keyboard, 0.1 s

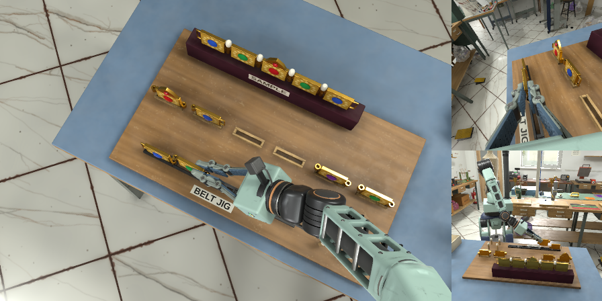R -45 943 206, -75 55 38, 45 0 89, 7. Base. Camera 1039, 0 97 26, 100 0 0

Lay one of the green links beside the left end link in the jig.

> a3 f4 w1 x7
